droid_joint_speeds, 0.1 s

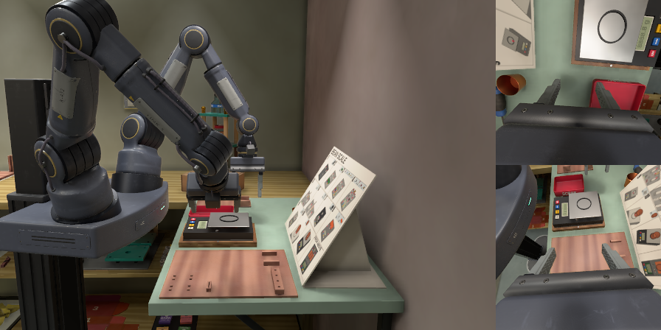R joints 24 31 16 111 18 53 -122, 387 -129 159, -14 69 -71, 98 20 0, 90. L joints -17 31 -31 117 11 32 -98, 406 225 98, 4 -17 -99, -98 -20 0, 69. Torso joints 568. Base. Camera 617 -1022 443, -16 97 -19, 99 17 1

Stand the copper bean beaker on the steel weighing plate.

[0.01, 0.01, 0.00, 0.01, 0.00, -0.01, -0.01, 0.18, 0.69, 0.37, 0.35, -0.96, 0.18, 0.53, -0.35, 0.37, 0.005, 0.000, 0.000, 0.00]
